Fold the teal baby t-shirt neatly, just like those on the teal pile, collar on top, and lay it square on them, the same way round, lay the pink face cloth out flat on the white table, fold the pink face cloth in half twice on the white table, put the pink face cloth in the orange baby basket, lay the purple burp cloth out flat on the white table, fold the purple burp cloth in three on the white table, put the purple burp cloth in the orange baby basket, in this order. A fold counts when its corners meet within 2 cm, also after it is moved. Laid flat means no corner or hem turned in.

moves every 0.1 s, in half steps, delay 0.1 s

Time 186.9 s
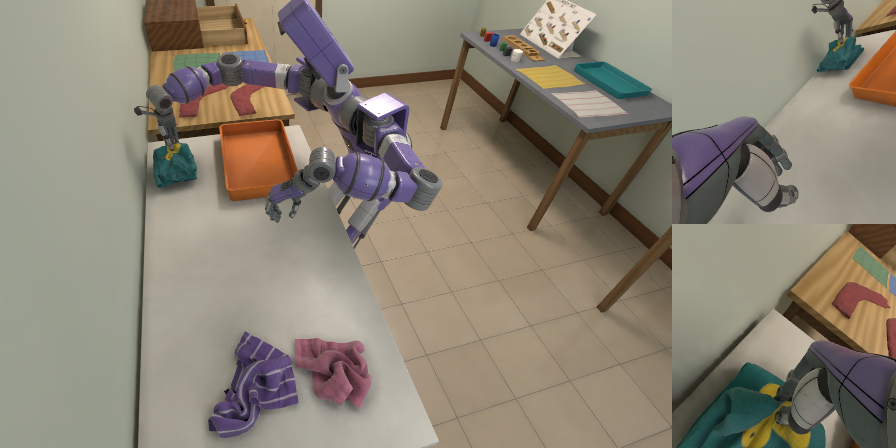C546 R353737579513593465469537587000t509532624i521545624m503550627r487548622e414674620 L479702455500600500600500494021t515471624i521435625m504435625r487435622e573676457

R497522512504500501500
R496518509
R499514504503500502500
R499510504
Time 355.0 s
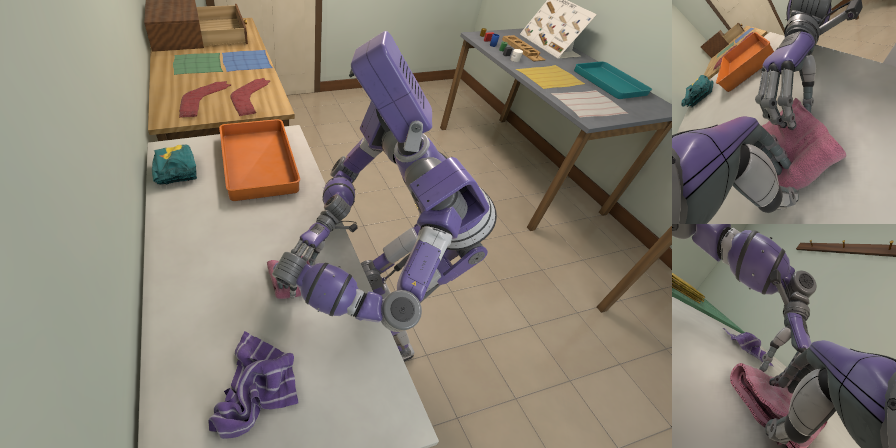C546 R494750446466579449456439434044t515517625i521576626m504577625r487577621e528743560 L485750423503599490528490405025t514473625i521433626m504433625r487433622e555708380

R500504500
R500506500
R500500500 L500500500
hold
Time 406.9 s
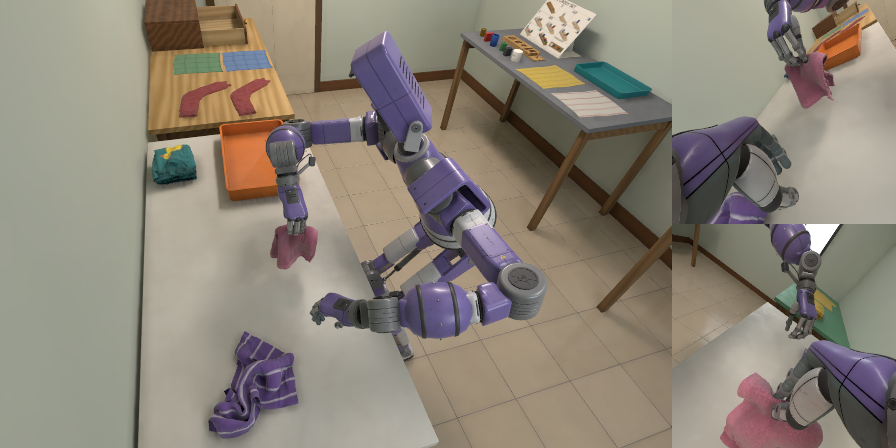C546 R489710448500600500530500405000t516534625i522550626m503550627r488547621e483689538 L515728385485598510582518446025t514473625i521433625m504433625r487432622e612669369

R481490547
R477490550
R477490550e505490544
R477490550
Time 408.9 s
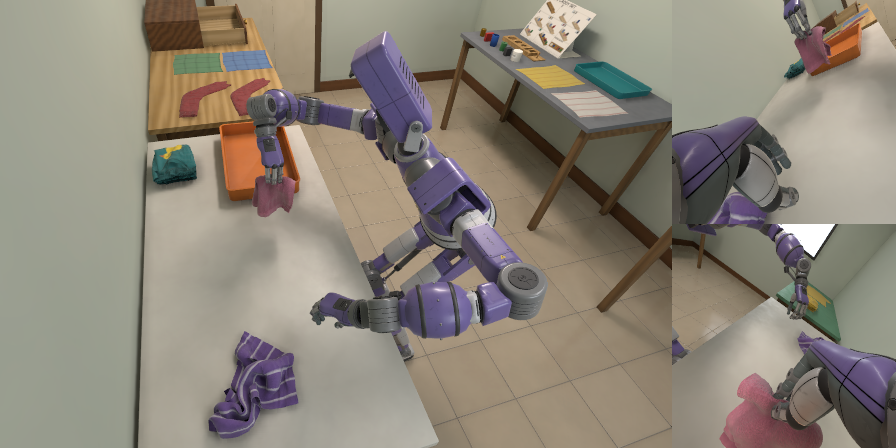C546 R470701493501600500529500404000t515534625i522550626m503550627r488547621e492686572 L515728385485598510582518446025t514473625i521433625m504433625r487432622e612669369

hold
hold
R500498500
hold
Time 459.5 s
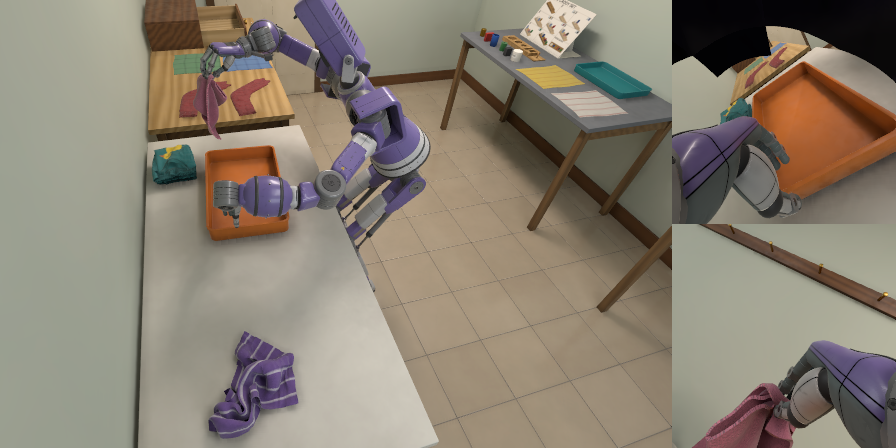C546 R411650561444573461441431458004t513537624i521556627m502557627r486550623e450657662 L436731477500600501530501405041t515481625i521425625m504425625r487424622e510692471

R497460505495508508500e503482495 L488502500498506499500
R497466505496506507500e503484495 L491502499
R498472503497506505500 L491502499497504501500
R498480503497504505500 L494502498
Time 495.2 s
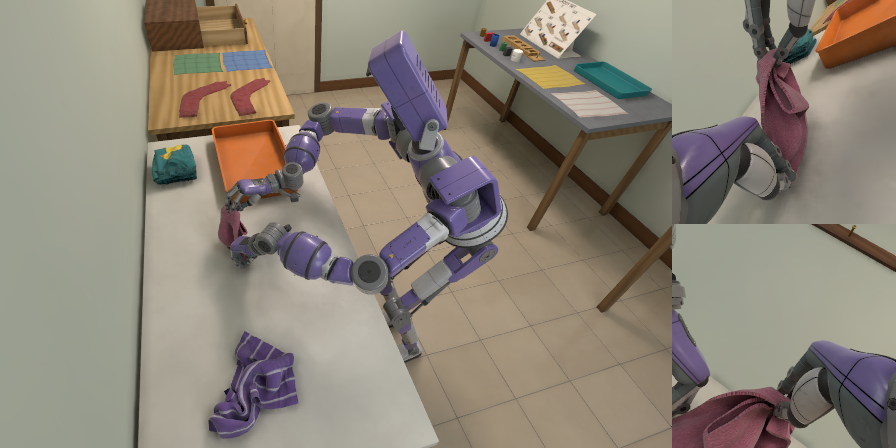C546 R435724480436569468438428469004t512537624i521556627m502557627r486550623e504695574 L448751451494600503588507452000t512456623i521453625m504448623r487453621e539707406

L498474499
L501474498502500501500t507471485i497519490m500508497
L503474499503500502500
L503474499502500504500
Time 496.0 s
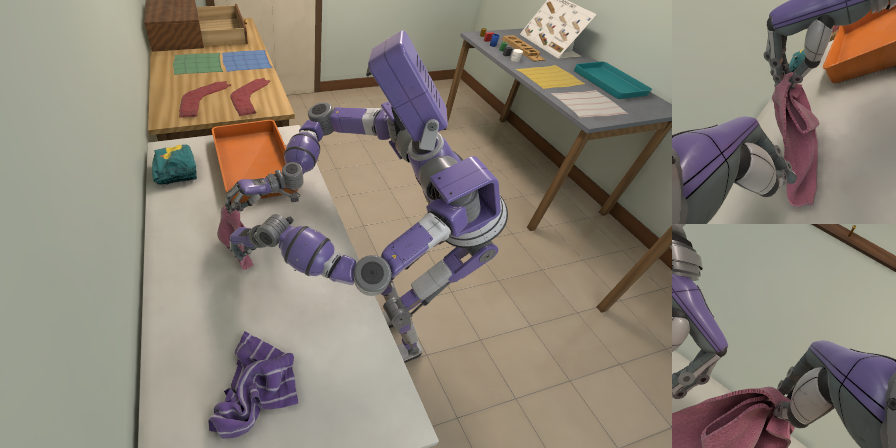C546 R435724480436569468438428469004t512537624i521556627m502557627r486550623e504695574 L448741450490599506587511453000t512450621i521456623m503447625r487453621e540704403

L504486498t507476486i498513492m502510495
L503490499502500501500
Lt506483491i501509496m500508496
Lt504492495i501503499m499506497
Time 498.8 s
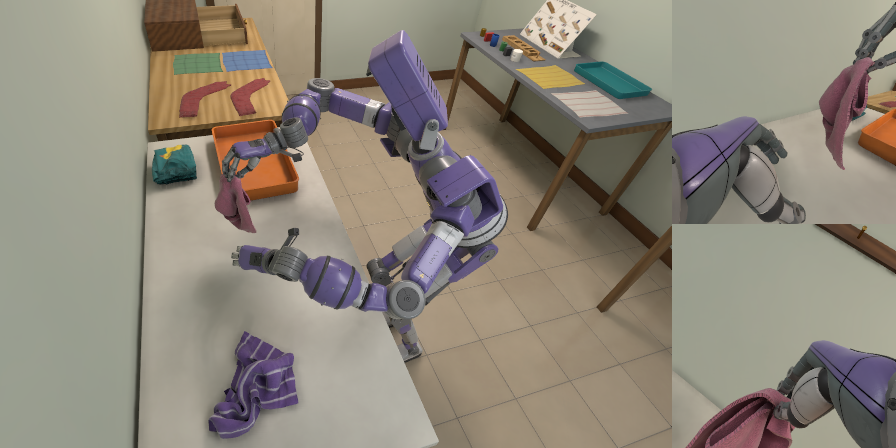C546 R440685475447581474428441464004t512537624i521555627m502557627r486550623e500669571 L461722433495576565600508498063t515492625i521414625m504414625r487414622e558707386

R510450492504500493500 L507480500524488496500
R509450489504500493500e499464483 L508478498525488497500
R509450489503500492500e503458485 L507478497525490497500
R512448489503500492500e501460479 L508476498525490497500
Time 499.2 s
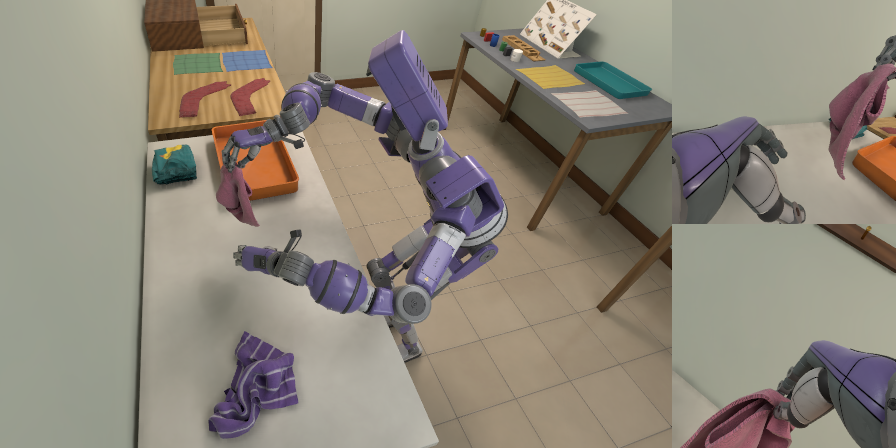C546 R443675473451584476425446462004t512536624i521555627m502556627r486550623e500662568 L462717433491564576600505508063t515492625i521414625m504414625r487414622e562709385

R514450490504500493500e501466479 L507476500524488499500
R511454490504500493500 L507478500522490500500
R508458491504500493500 L506482499520492499500
R507466493502500494500 L503484499517494499500
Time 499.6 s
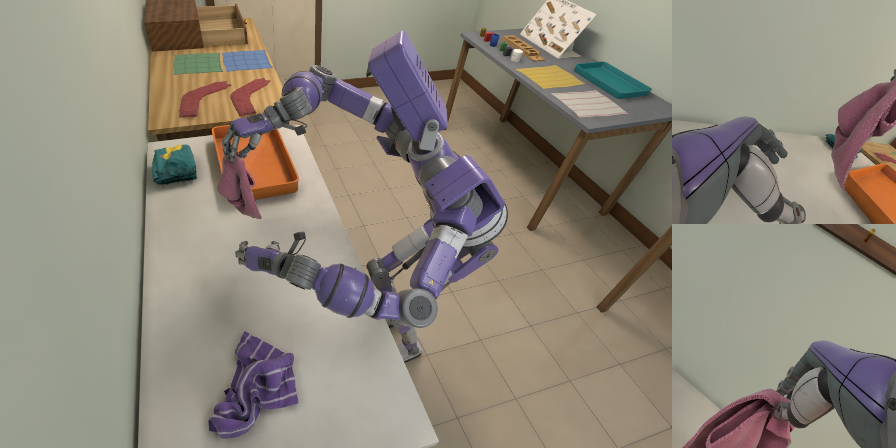C546 R445665471455587479422450461004t512536625i521555627m502556627r487549623e500655564 L463712433485550585599502516063t515492625i521414625m504414625r487414622e566711384

R506478494 L502490501512494500500
R504488498 L502496501
hold
hold
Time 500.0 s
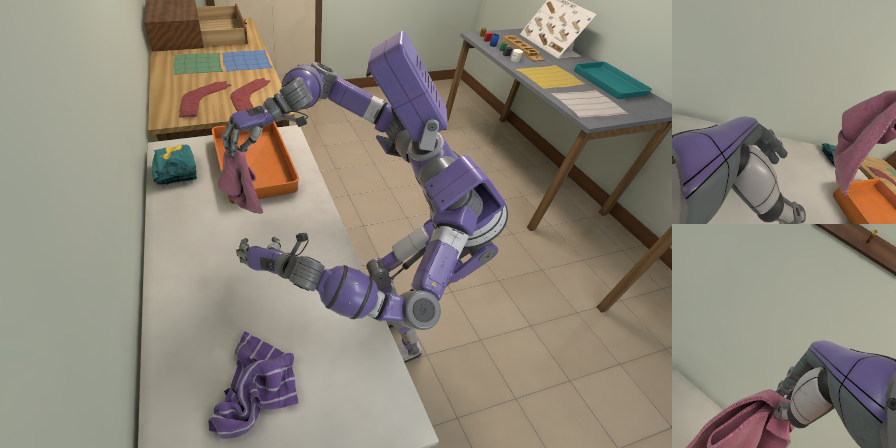C546 R447660470458588479421453460004t512536625i521554627m502556626r487549623e500652561 L464709433482542589598501520063t515492625i521414625m504414625r487414622e567712383

hold
L500500500
hold
hold
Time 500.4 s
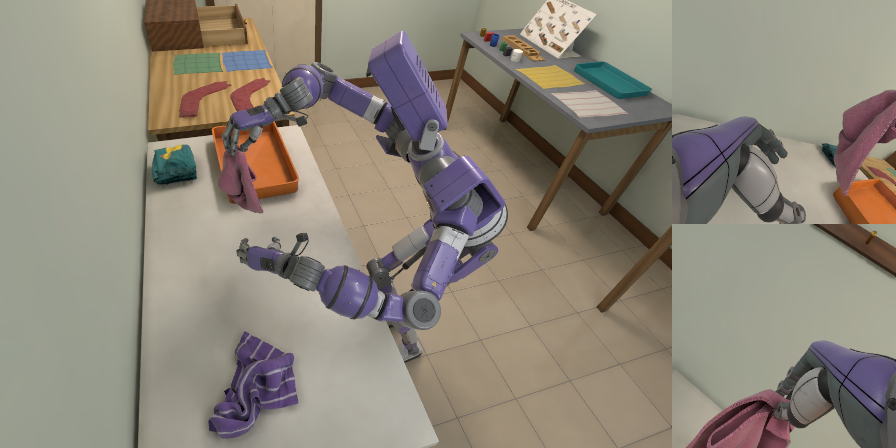C546 R447660470458588479421453460004t512536625i521554627m502556626r487549623e500652561 L464709433482543589598501520063t515492625i521414625m504414625r487414622e567712383

hold
hold
hold
hold
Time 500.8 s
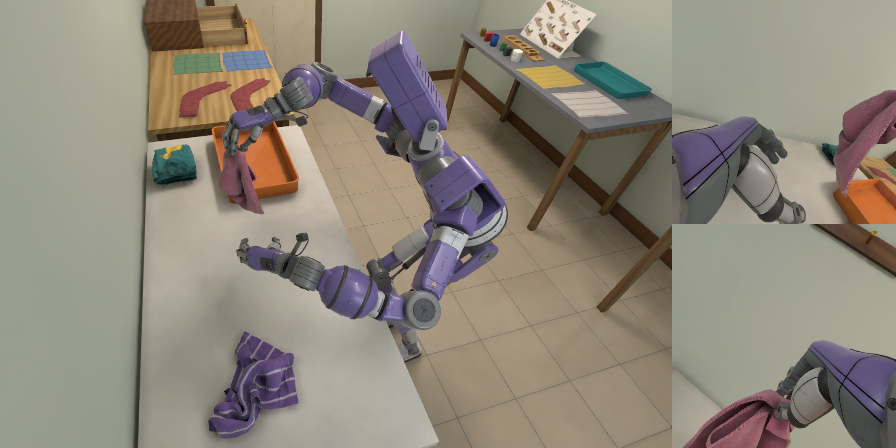C546 R447660470458588479421453460004t512536625i521554627m502556626r487549623e500652561 L464709433482543589598501520063t515492625i521414625m504414625r487414622e567712383

hold
hold
L501496506501496498500
L502492511503492499500e508490491
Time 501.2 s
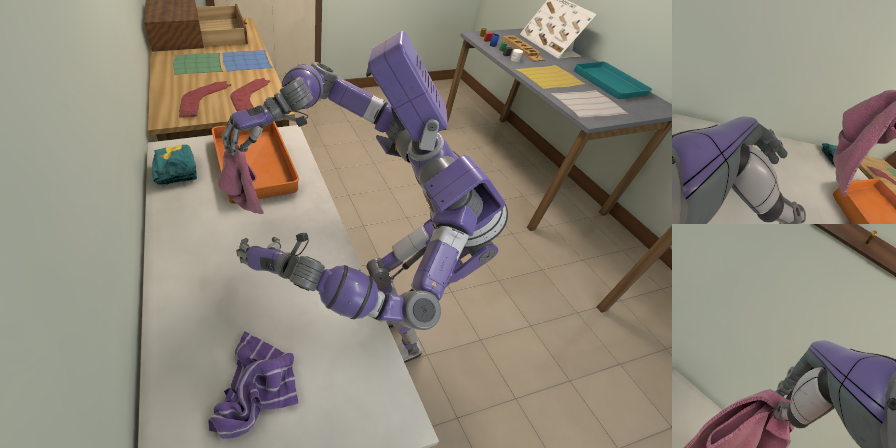C546 R447660470458588479421453460004t512536625i521554627m502556626r487549623e500652561 L464709433482543589598501520063t515492625i521414625m504414625r487414622e567712383

L504488519503486499500e513488487
R500500500 L507486526503480499500e514492490
L507484533502478501500
L506484535503478502500
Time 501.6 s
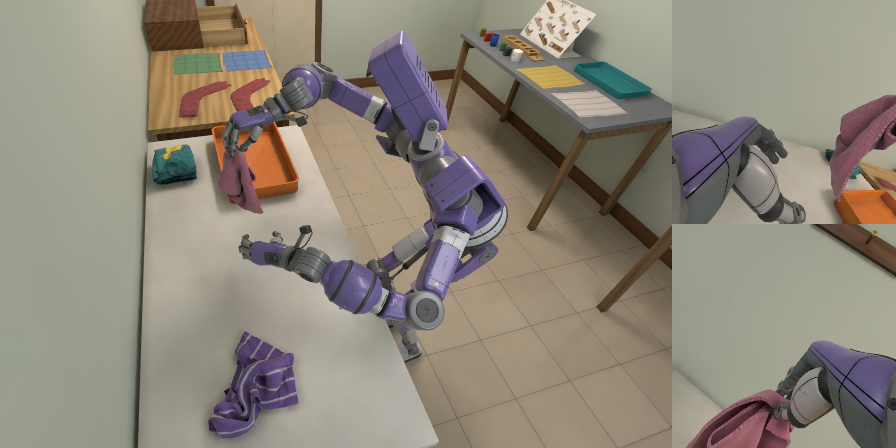C546 R447660470458588479421453460004t512536625i521554627m502556626r487549623e500652561 L464707437473541587596499529063t515492625i521414625m504414625r487414622e570710381

L502484537504478501500
L499486538504480501500
L498490537503484502500
L496492536502486501500
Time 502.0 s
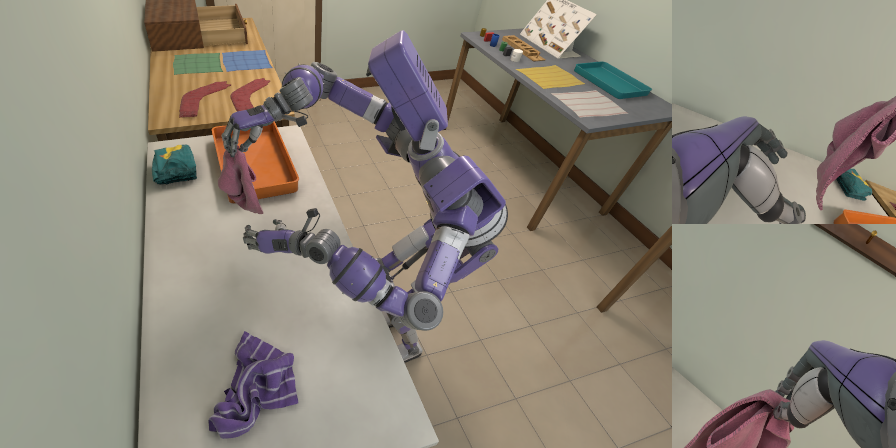C546 R447660470458588479421453460004t512536625i521554627m502556626r487549623e500652561 L464704444460539583590499544063t515492625i521414625m504414625r487414622e569713384

L494494534502490501500
L493496533
L488502533
L485504533
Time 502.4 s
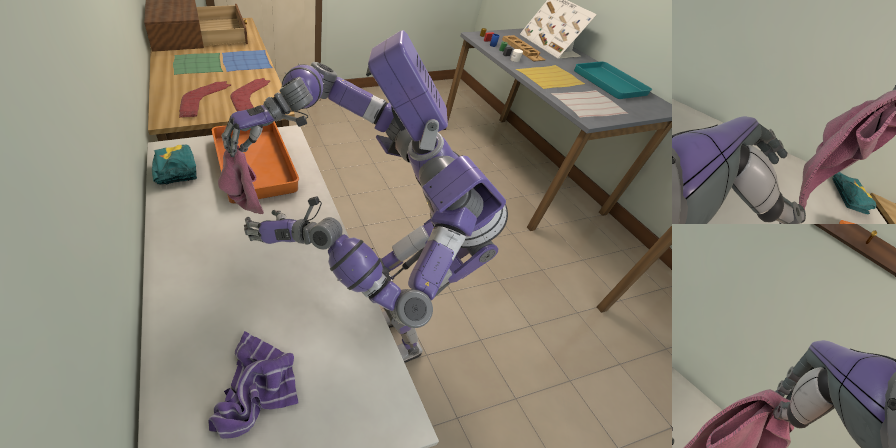C546 R447660470458588479421453460004t512536625i521554627m502556626r487549623e500652561 L463702451454538580587500550063t515492625i521414625m504414625r487414622e565718389

L484506532
R500500500501500498500 L481508533e476506522
L481510529e479506522
L483510522500498500500e482506520
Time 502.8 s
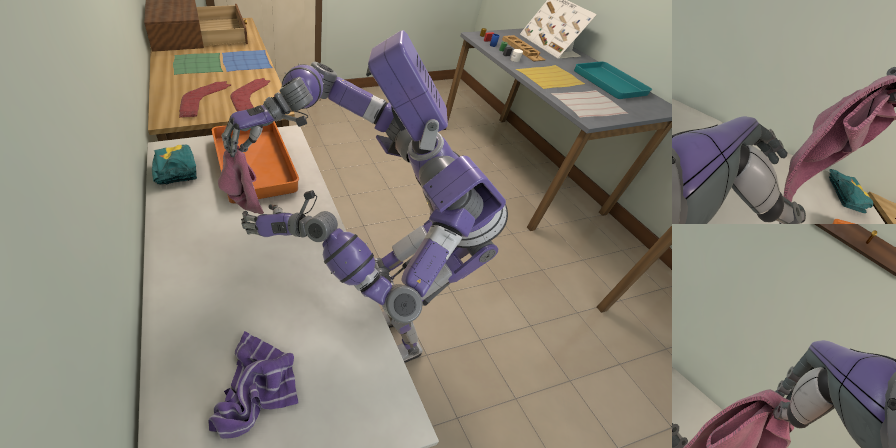C546 R447660470458588479421453460004t512536625i521554627m502556626r487549623e500652561 L460703458454538580587500550063t515492625i521414625m504414625r487414622e559720394

L488510518
L491508513
hold
hold
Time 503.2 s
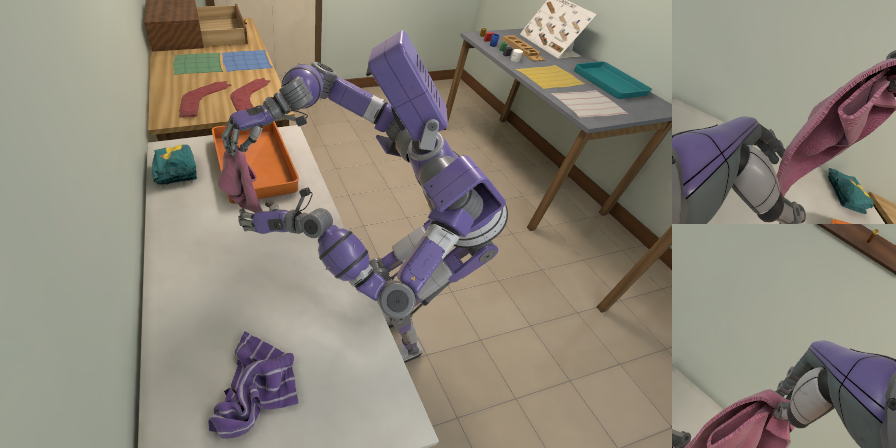C546 R447660470458589479421453460004t512536625i521554627m502556626r487549623e500651561 L457705462453538580586500550063t515492625i521414625m504414625r487414622e556721397

L500500500
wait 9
Lt500498500i500503500m500503500r500503500
Lt500496500i500506500m500505500r500505500
Lm500505500
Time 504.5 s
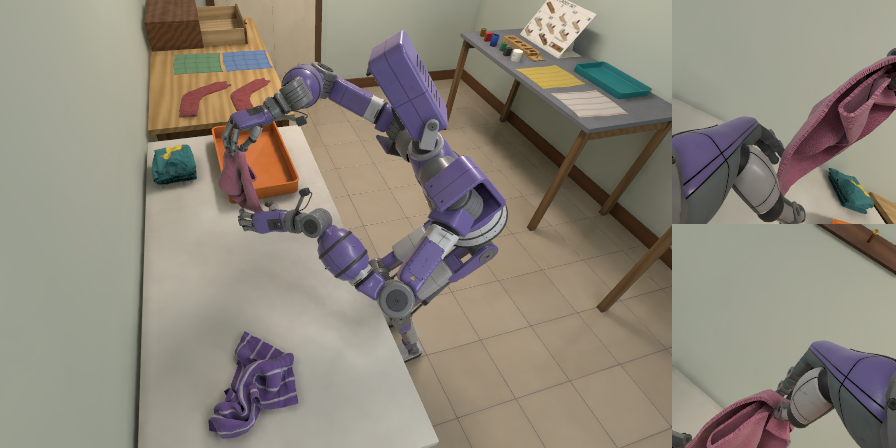C546 R447660470458589479421453460004t512536625i521554627m502556626r487549623e500651561 L457706462453538580586500550061t515491625i521416625m504416625r487415622e556721398

Lt500496500i500505500m500505500r500505500
Lt500496500i500505500m500505500r500505500
Lt500496500i500505500m500505500r500505500
Lt500496500i500505500m500505500r500505500
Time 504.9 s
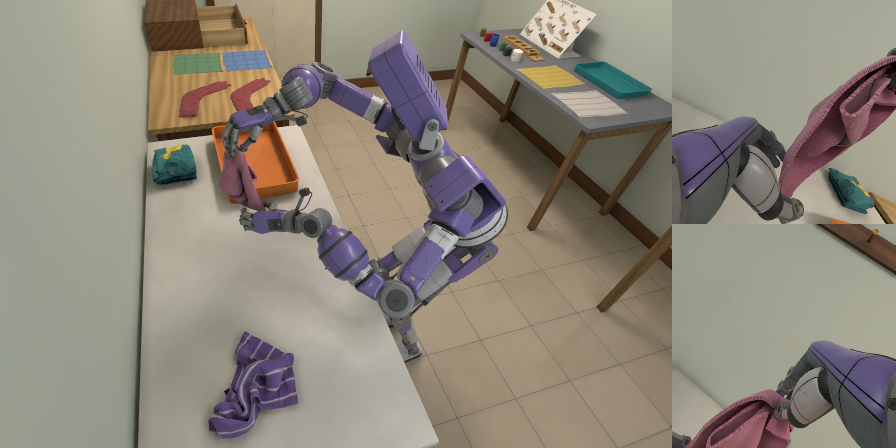C546 R447660470458589479421453460004t512536625i521554627m502556626r487549623e500651561 L457706462453538580586500550049t515487625i521423625m504422625r487422622e556721398

Lt500496500i500505500m500505500r500505500
Lt500496500i500504500m500505500r500505500
Lt500495500i500504500m500505500r500506500
Lt500495500i500504500m500505500r500506500
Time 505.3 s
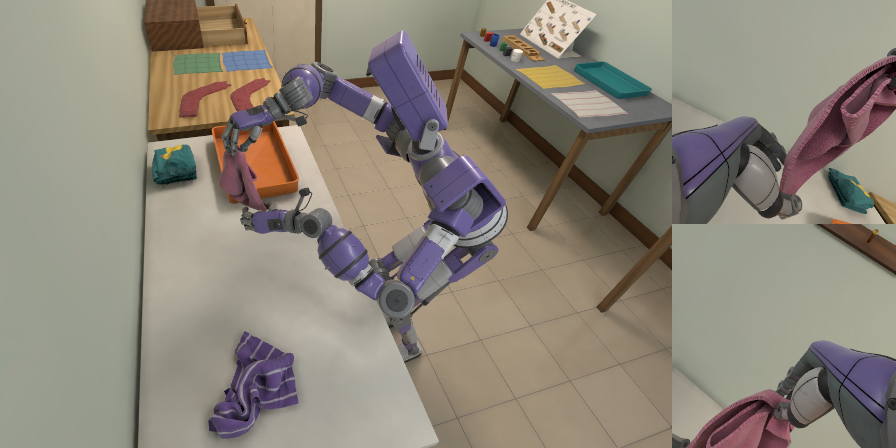C546 R447660470458589479421453460004t512536625i521554627m502556626r487549623e500651561 L457706462453538580586500550038t515482625i521429625m504428625r487428622e556721398

Lt500495500i500504500m500505500r500506500
Lt500495500i500504500m500505500r500506500
Lt500494500i500504500m500505500r500506500
Lt500494500i500504500m500505500r500506500
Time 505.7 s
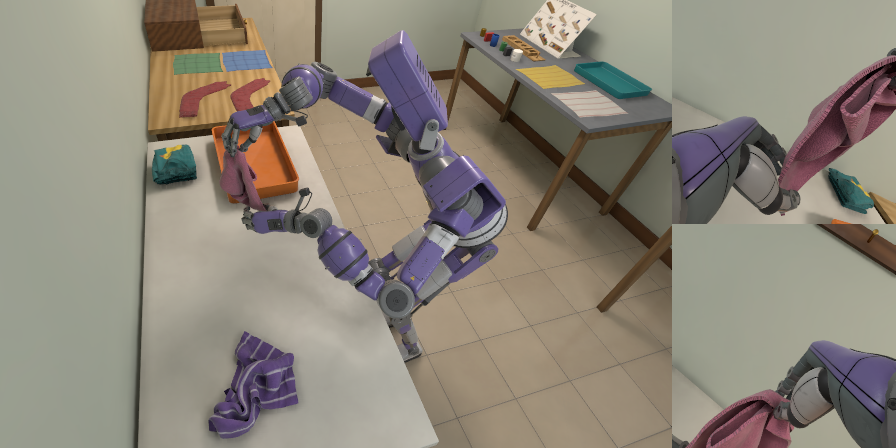C546 R447660470458589479421453460004t512536625i521554627m502556626r487549623e500651561 L457706462453538580586500550027t515476625i521433625m504435625r487436622e556721398

Lt500494500i500504500m500505500r500506500
Lt500494500i500504500m500505500r500506500
Lt500494500i500505500m500505500r500506500
Lt500494500i500505500m500505500r500506500
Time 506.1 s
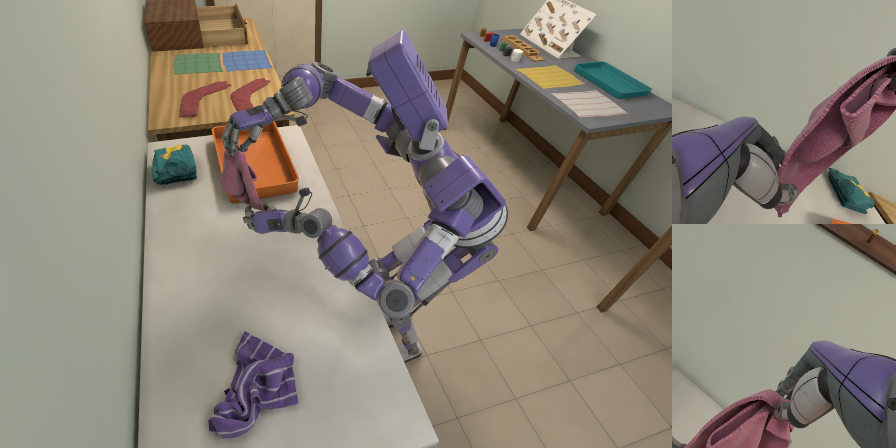C546 R447660470458589479421453460004t512536625i521554627m502556626r487549623e500651561 L457706462453538580586500550014t515469625i521438625m504441625r487443622e556721398

Lt500494500i500505500m500505500r500506500
Lt500494500i500505500m500505500r500506500
Lt500494500i500505500m500505500r500505499
Lt500494500i500505500m500505500
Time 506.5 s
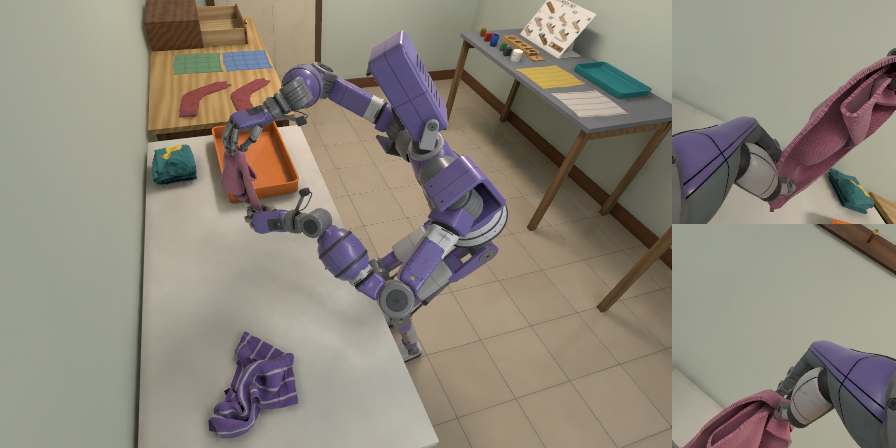C546 R447660470458589479421453460004t512536625i521554627m502556626r487549623e500651561 L457706462453538580586500550001t515462625i521444626m504447626r487450622e556721398

Lt500492499i500506499m500506499
Li500507499m500506499r500501500
Lt500496498i500508498
Lt500488496m500504497
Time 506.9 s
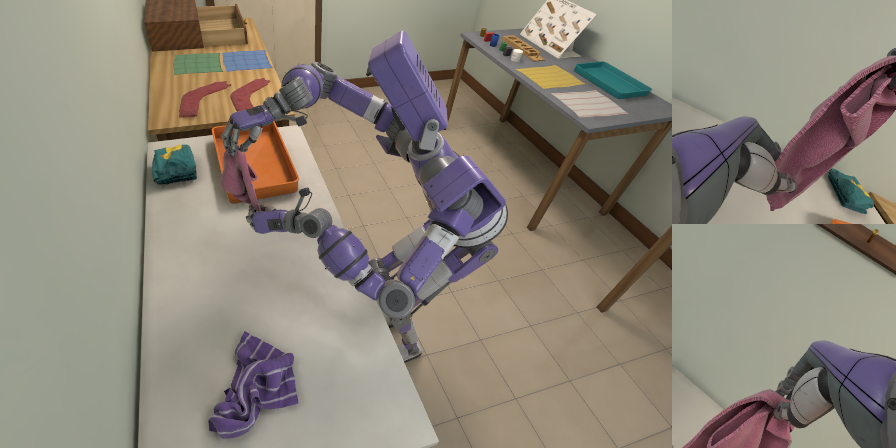C546 R447660470458589479421453460004t512536625i521554627m502556626r487549623e500651561 L457706462453538580586500550000t516462626i521446627m504450627r487453621e556721398

Lt502474490i498514494m501508495
Lt503461483i497519491m501510494
Lt504459481i498521490m501511494
Li498522489
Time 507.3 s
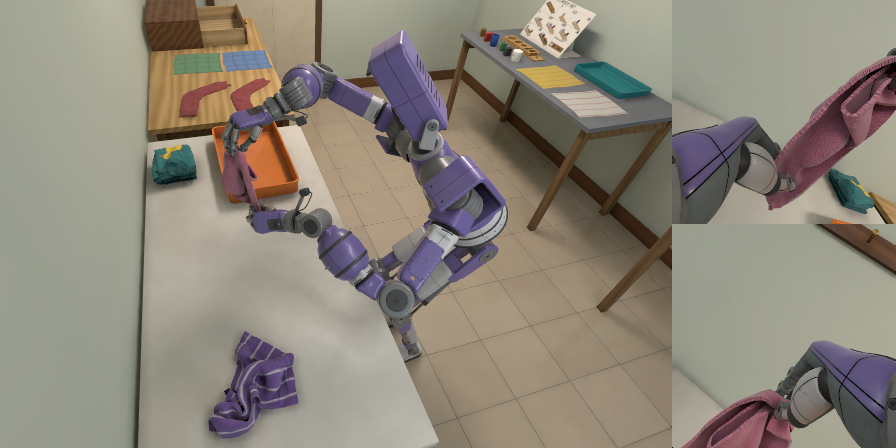C546 R447660470458589479421453460004t512536625i521554627m502556626r487549623e500651561 L457706462453538580586500550000t516460626i522447626m504451626r487453621e556721398

hold
hold
Lt504463481
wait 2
R498502503 L501494496497502498500
R497504508 L501490491492502497500
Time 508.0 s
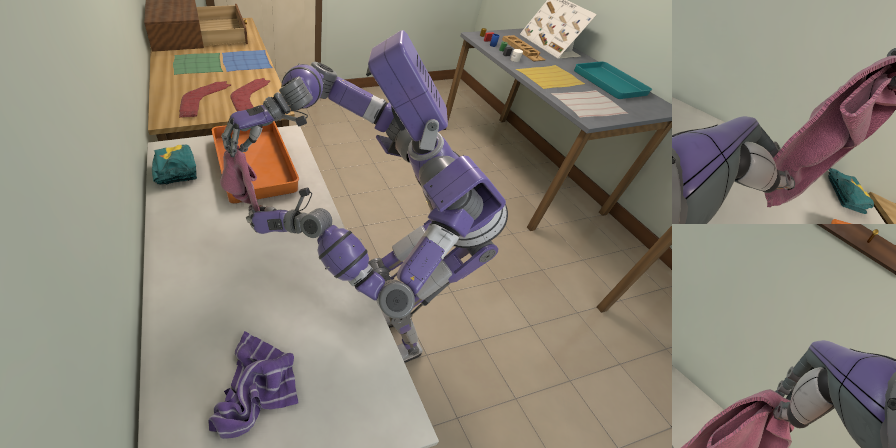C546 R447660470458589479421453460004t512536625i521554627m502556626r487549623e500651561 L457706462453538580586500550000t515458625i521445627m503450626r487453621e556721398

R497506512 L503482485488504497500
R496508514 L506478483483504496500
R495510516501502498500 L507470478479506496500
R495514518 L505470477476506496500
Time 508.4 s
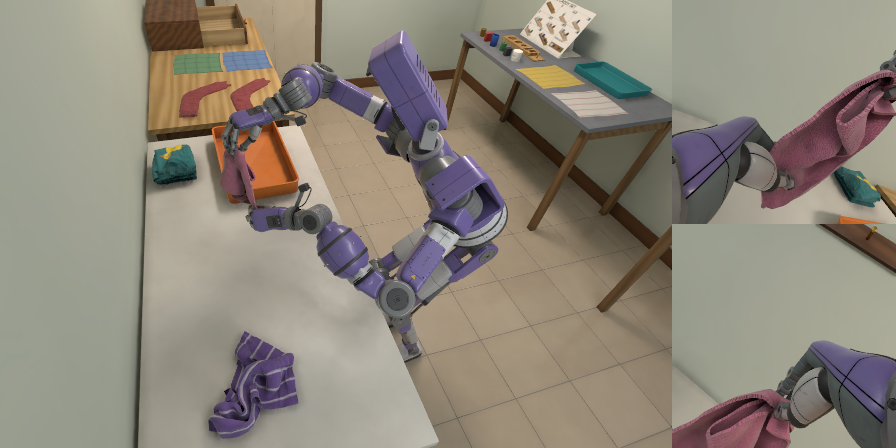C546 R446662473458589480421454460004t512536625i521554627m502556626r487549623e501653563 L458702459456547577588503548000t515458625i521445627m503450626r487453621e555716395

R495516518502500497500 L505468474476506496500
R495516518 L505468477475506498500
R496516517501500496500 L506466480475506498500
R496518517 L506468483475506498500
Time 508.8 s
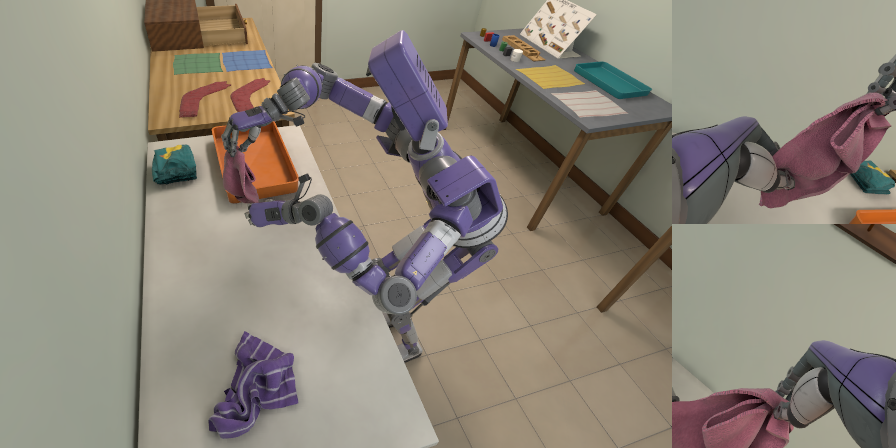C546 R445665476460589481420455460004t512536625i521554627m502556626r487549623e501654566 L459696454461560569590509543000t515458625i521445627m503450626r487453621e553707390

R495518516502500497500 L505466482475506498500
R496518514503500495500 L504468483475506498500
R497520512 L504466486477504499500
R498520511501500496500 L504468491476504501500
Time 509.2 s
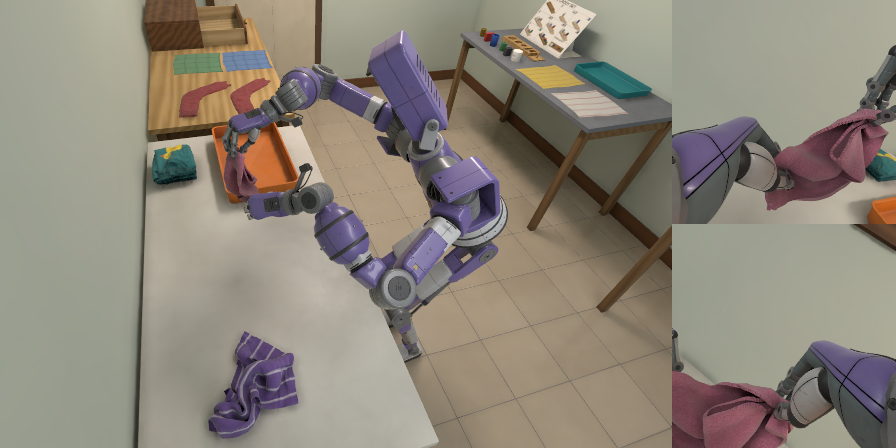C546 R444669479462591482419458460004t512536625i521554627m502556626r487549623e501656568 L460690450464573559592515537000t515458625i521445627m503450626r487453621e550698388

R499520509502500494500e503502509 L503468492476504501500e488458497
R499522509500500493500e503504509 L505468492476504501500
R499522509498498492500e504506512 L507466490477504502500
R499524509497498491500 L507466493476504504500
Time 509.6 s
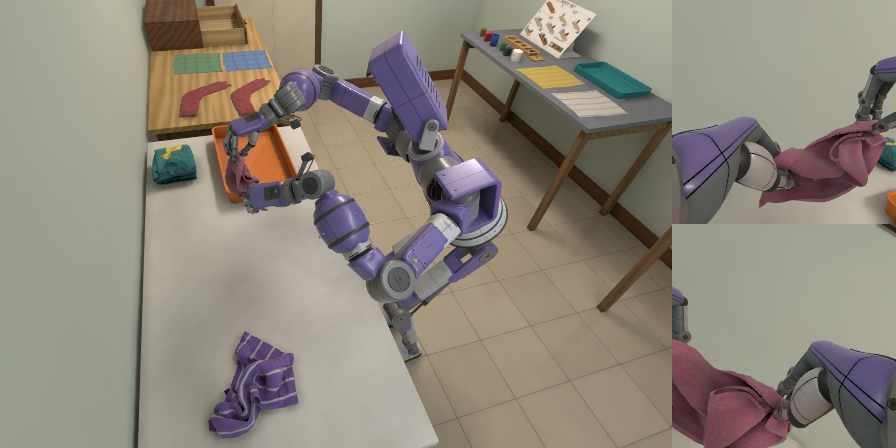C546 R444673481466592482417461459004t512536625i521554627m502556626r487549623e502658570 L461683448465581547592522532000t515458625i521445627m503450626r487453621e548690388

R498524511497498491500 L506466494476504504500
R501526510495496490500 L507470497476502504500
R501528510493496488500 L507468497475502505500
R500528507493496488500 L508470498477502506500
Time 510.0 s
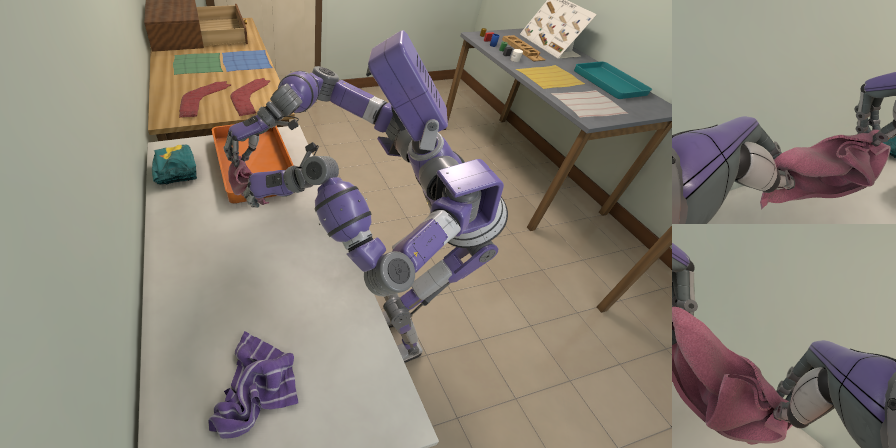C546 R444678483473594478416466459004t512536625i521554627m502556626r487549623e503660573 L462677446464587533592529526000t515458625i521445627m503450626r487453621e546683388

R501526506495496490500 L508470498480502506500
R499522504495498490500 L507474500483502504500
R499518504497498491500 L504480501486502503500
R501514503497498493500 L503488502491502503500
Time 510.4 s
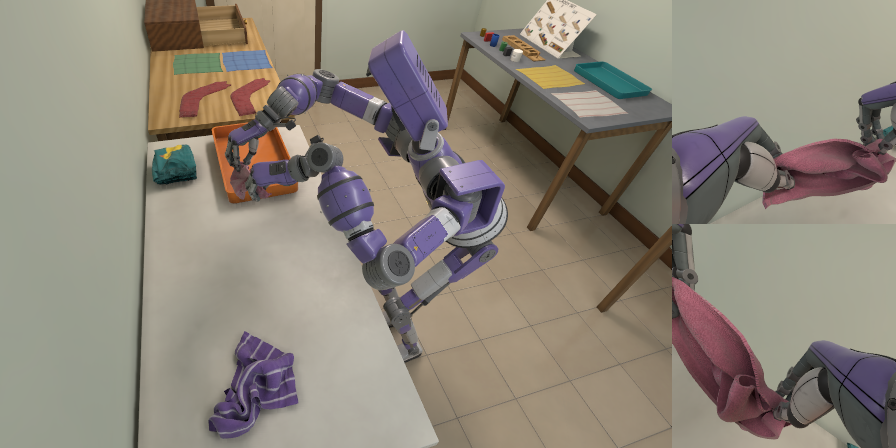C546 R445684484481595473414471458004t512536625i521554627m502556626r487549623e503664575 L464671445461590521591536520000t515457625i521445627m503450626r487453621e545678389

L503494499
hold
hold
hold
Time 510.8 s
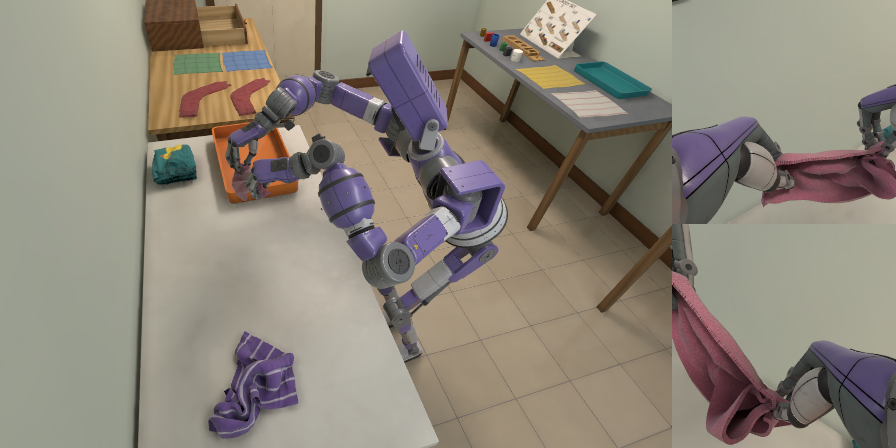C546 R445685484483595472414472458004t512536625i521554627m502556626r487549623e503665576 L464670445460590518591537518000t515457625i521445627m503450626r487453621e545677389

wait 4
R500500500498500499500 L500498500
R500500500498498496500t506529488i498484493m502493496r500503500
R499502502497498493500t503503498i500509501m501510500r499517502 L499496502498498499500
R498502503495498492500t503479500i501524500m501525500r499530500 L499494502497498501500
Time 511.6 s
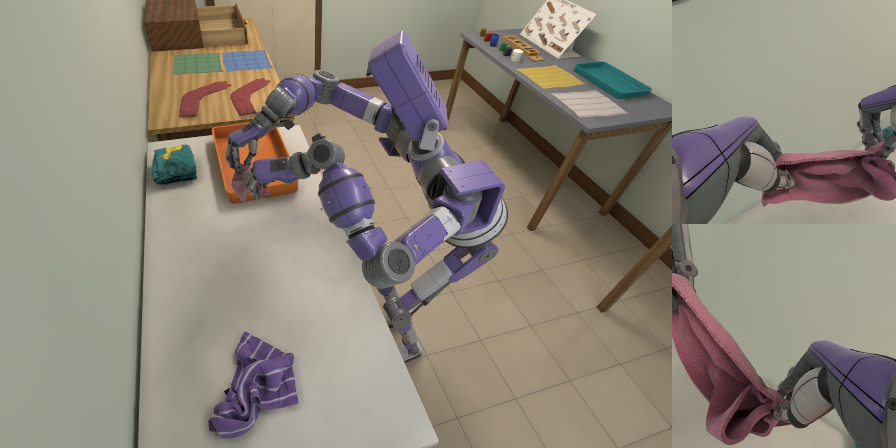C546 R445685484485595471414473457005t512536625i519554626m503557626r486551623e503665576 L464670445460590518591537518000t515457625i521445627m503450626r487453621e545676389

R498500503494498491500t503471500i502529499m501522499r501532498 L501492503
R498500503492498490500t502470499i501524497m501515499r502521498 L502492501497500501500
R499500504492498490500t500486499i500513498m500510499r502510498 L502490501496500499500
R498502506490498489500t500497500i500504500m500506500 L502490501494498501500
